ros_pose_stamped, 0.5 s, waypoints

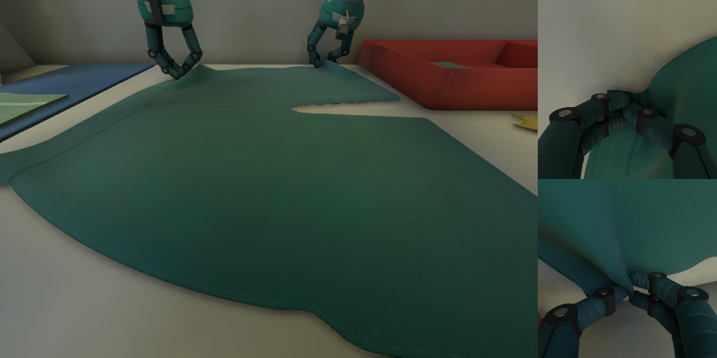R 805 -134 819, 48 15 -87, 1 98 18, 0, tips 0 -7 142, 12 9 145, -12 8 144. L 692 188 818, 25 8 -96, -4 -99 -9, 0, tips 0 4 142, 12 -6 144, -12 -7 144. Base. Head 0 38. Camera 182 0 924, 79 0 -61, 0 -100 0
right_pose: {position: {x: 0.8051, y: -0.1343, z: 0.8194}, orientation: {x: 0.029, y: 0.966, z: 0.084, w: 0.245}}
right_gripper: {position: 0.0000}
right_thumb: {thumb_x: 0.0000, thumb_y: -0.0072, thumb_z: 0.1419}
right_index: {index_x: 0.0115, index_y: 0.0093, index_z: 0.1446}
right_middle: {middle_x: -0.0115, middle_y: 0.0083, middle_z: 0.1444}
left_pose: {position: {x: 0.6918, y: 0.1876, z: 0.8183}, orientation: {x: -0.991, y: 0.025, z: -0.128, w: 0.044}}
left_gripper: {position: 0.0000}
left_thumb: {thumb_x: 0.0000, thumb_y: 0.0043, thumb_z: 0.1422}
left_index: {index_x: 0.0115, index_y: -0.0065, index_z: 0.1444}
left_middle: {middle_x: -0.0115, middle_y: -0.0065, middle_z: 0.1439}
base: {forward: 0.0000, left: 0.0000, turn_left: 0.000}
head: {pan: 0.000, tilt: 0.663}

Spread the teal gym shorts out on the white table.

right_pose: {position: {x: 0.8050, y: -0.1308, z: 0.8176}, orientation: {x: 0.028, y: 0.966, z: 0.083, w: 0.244}}
right_thumb: {thumb_x: 0.0000, thumb_y: 0.0163, thumb_z: 0.1275}
right_index: {index_x: 0.0115, index_y: -0.0131, index_z: 0.1334}
right_middle: {middle_x: -0.0115, middle_y: -0.0122, middle_z: 0.1340}
left_pose: {position: {x: 0.6917, y: 0.1842, z: 0.8161}, orientation: {x: -0.991, y: 0.025, z: -0.127, w: 0.043}}
left_thumb: {thumb_x: 0.0000, thumb_y: -0.0195, thumb_z: 0.1266}
left_index: {index_x: 0.0115, index_y: 0.0153, index_z: 0.1337}
left_middle: {middle_x: -0.0115, middle_y: 0.0152, middle_z: 0.1336}
base: {forward: 0.0000, left: -0.0001, turn_left: 0.000}
